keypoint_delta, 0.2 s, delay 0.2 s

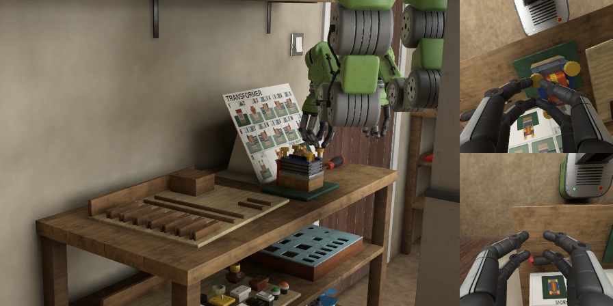R 489 401 2097, 0 100 0, -59 0 -81, 22, tips 18 -19 147, 18 19 147, -18 19 147, -18 -19 146. L 264 394 1879, -1 100 0, -84 -1 -55, 9, tips 18 11 146, 18 -14 146, -18 -6 143, -18 6 143. Base. Camera 536, 0 22 97, 100 -2 0

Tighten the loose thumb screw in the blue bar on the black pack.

R500500500502500504497500496t500499500i500500500m500500500r500500501 L514501501505500523495499478t500491496i500515494m500507497r500493497 B500500500
